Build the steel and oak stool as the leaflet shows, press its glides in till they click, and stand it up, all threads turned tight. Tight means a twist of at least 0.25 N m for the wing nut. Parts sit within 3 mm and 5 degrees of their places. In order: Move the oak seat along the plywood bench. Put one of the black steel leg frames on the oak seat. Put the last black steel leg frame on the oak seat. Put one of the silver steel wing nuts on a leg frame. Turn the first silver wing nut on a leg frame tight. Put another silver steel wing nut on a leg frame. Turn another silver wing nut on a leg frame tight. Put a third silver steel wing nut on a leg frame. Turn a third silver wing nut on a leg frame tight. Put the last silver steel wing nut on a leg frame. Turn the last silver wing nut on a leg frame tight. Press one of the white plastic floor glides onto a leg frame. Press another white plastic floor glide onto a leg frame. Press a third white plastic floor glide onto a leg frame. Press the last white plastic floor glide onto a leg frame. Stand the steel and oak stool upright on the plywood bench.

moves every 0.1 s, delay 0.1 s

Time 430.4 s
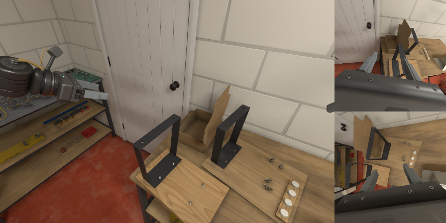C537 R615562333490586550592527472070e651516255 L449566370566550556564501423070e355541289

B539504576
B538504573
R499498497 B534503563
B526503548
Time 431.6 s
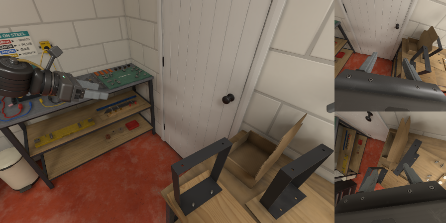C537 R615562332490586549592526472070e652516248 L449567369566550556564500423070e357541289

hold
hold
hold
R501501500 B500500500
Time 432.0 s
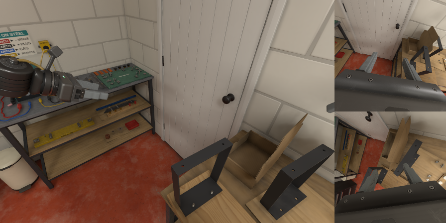C537 R615562332490586549592526472070e653516248 L449567370566550556564500423070e358541289

R502505502497503501500e497495503
R504509503493507502500e492488506
R506512504490511503500e488483510
R508515504489513503500e487486515
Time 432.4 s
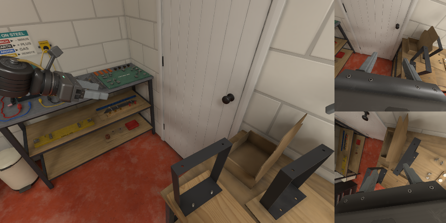C537 R616565333492589544590526464070e650512250 L449567369566550556564500423070e357541289

R509516505488514504500e488491520
R509518504487514504500e487491521
R509518504487514504500e485490521
R508516504488514503500e485493522
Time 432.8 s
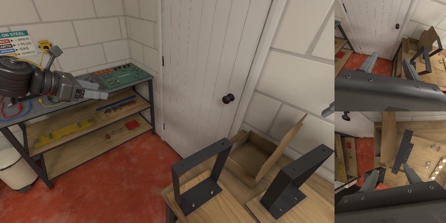C537 R620572335494596528579522443070e644508258 L449567369566550556564500423070e358541289

R508516504488514503500
R508516504487514504500
R508516504487514504500
R507516505488514504500e481498526
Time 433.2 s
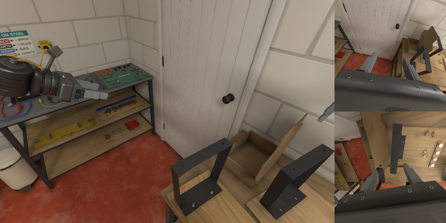C537 R624579337493599511564513424070e638508269 L449567369566550556564500423070e358541289

R507517505488514503500e481500526
R506519504489513503500e484507527
R504529502492509502500
R502538500495505501500
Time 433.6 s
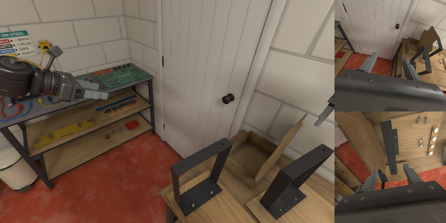C537 R626587339488599496547502412070e632511280 L449567369566550556564500423070e358541289

R502537499
R501528499
R500515499
hold
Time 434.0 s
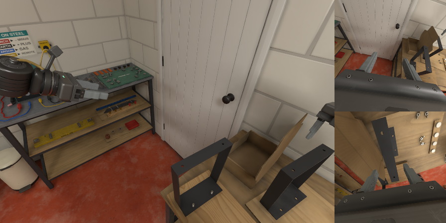C537 R626601338488599493545500411070e634518282 L449567369566550556564500423070e357541289

hold
R499499500
hold
hold
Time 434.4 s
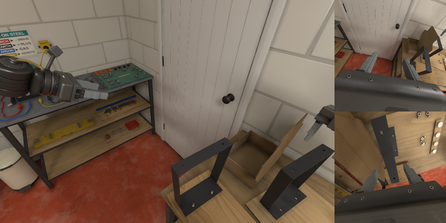C537 R626601338488599494545500411070e635518282 L449567369566550556564500423070e358541289

hold
hold
R500500500
R501500500
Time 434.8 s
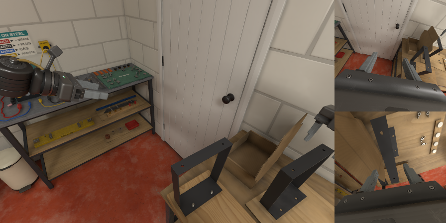C537 R626601339488599494545500411070e635518282 L449567369566550556564500423070e358541289

hold
hold
hold
R499510499
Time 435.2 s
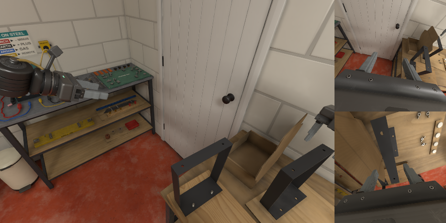C537 R627601339488599494545500411070e635518282 L449567369566550556564500423070e358541289

R497521499
R497526499
R498525500
R498522500
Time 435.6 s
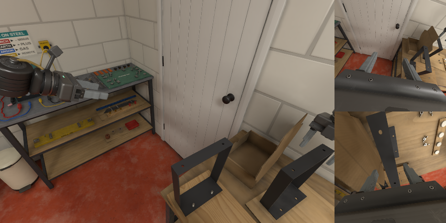C537 R626611338488599494545500411070e637524282 L449567369566550556564500423070e358541289

R498520499
R499518499
R499515499e504514502
R500509500
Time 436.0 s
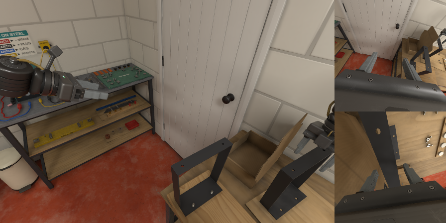C537 R625618338488599494545500411070e638529284 L449567369566550556564500423070e358541289

hold
R500500500
R499499500500500500460
R499499500500500500460
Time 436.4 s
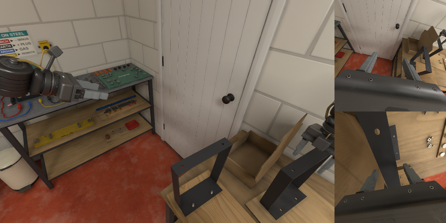C537 R625619338488599494545500411066e638530284 L449567369566550556564500423070e358541289

R500500500500500500460
R500500500500500500460
R501500500500500500460
hold
hold
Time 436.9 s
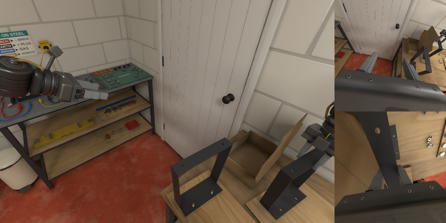C537 R625619338488599494545500411040e638530284 L449567369566550556564500423070e358541289

hold
R501494500
R501486500
R500472500
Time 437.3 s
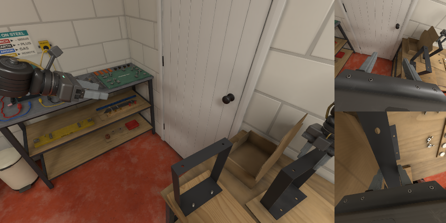C537 R625618338488599493545499411040e638529283 L449567369566550556564500423070e357541288

R498459500
R497448499
R497448499
R498459499e491475495
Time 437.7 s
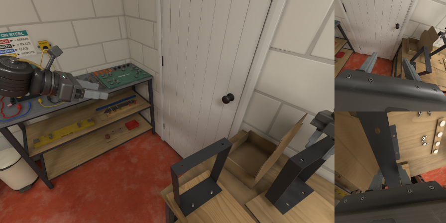C537 R625600338488599493545499411040e635520282 L449567369566550556564500423070e357541289

R500473500e492479496
R501485500e495487497
Re497494499
R499495498
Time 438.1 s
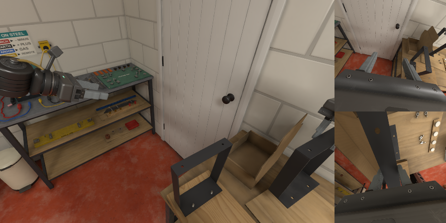C537 R625595338488599494545500411040e633515280 L449567369566550556564500423070e357541288

hold
hold
hold
R498495499
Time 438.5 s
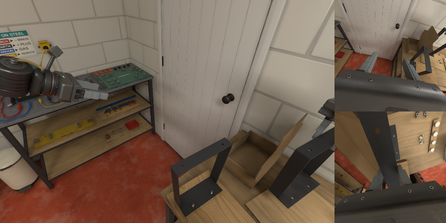C537 R625595338488599494545500411040e633515280 L449567369566550556564500423070e357541289

R497495498
hold
hold
hold
hold
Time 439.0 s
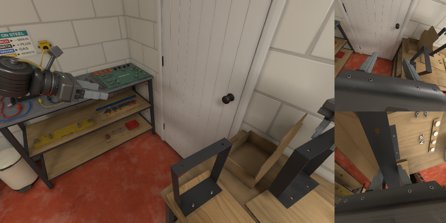C537 R625595338488599494545500411040e633515280 L449567369566550556564500423070e357541289

B498500497
B490500484
B480501466
R502493492 L501497494 B472501453
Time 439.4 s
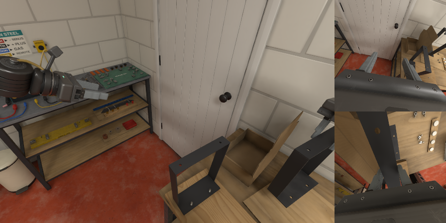C537 R625595338488599494545500411040e634515278 L449568369566550555564499423070e358541286

R504493489 B470501451
B474501458
R497494499 B484500473
hold
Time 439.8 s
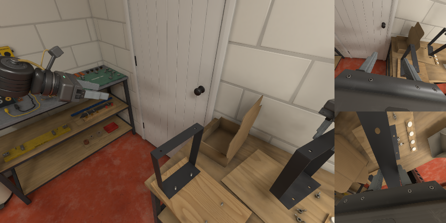C537 R625594338488599494544500410040e632515283 L449566370566550556564501423070e356541292

R491496511 L492505508
hold
hold
R503494492
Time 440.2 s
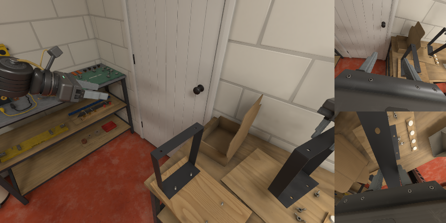C537 R625595337488599494545500411040e635515278 L449568369566550555564499423070e358541287

hold
hold
L497502502
hold
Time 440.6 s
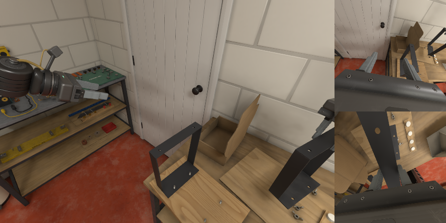C537 R625595338488599494545500411040e633515280 L449567369566550556564500423070e357541289

hold
R494494494500495500500
R487494490500490500500
R479494489499485500500
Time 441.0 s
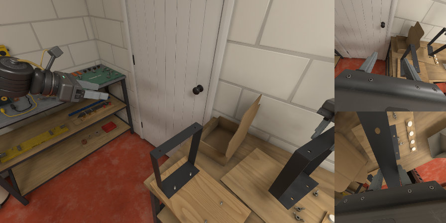C537 R622595337488599493551500414040e633514280 L449567369566550556564500423070e357541289

R474494489499482500500
R471494490500481500500
R472495490500481501500
R474495488500481501500
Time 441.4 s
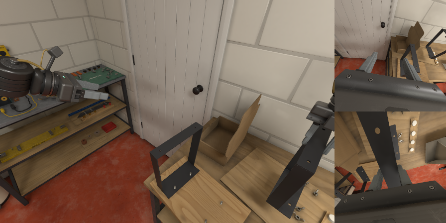C537 R612594332491599490573500432040e633512279 L449567369566550556564500423070e358541288

R474495486499481500500
R474494487500481500500
R473495488499481500500
R473495490500482500500e490491504
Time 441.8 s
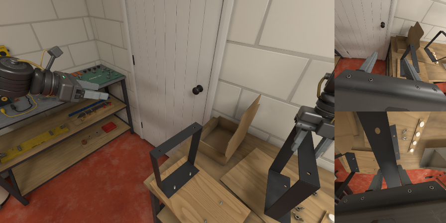C537 R601594328493599488590500455040e629510281 L449567369566550556564500423070e357541289

R473495489500481500500e489490504
R473494489500481500500e488491505
R474494488499481500500e486492506
R474495488500481500500e486492506
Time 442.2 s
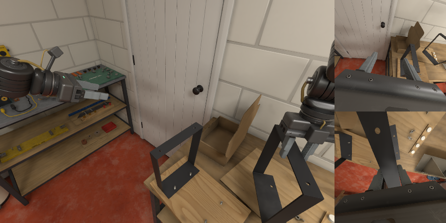C537 R590594323497599486599500483040e625507283 L449567369566550556564500423070e357541289

R474495489500481500500e486491506
R474495489500481500500e484491507
R474495489500482500500e483492507
R474495489500482500500e482492507
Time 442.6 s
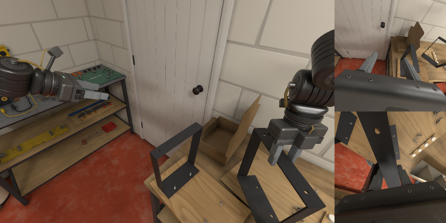C537 R579594319501599486599501512040e619504286 L449567369566550556564500423070e357541289

R474495489500481500500e481492507
R475496489500481499500e480492508
R474495490500481500500e479492507
R474495490500481500500e479491506
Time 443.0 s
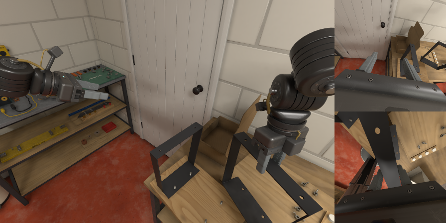C537 R568594315505599487592500540040e612501289 L449567369566550556564500423070e357541289

R476495490500481500500e479492506
R479495491500481500500e480492505
R483496492500482500500e482493503
R487496494500481499500e484494503
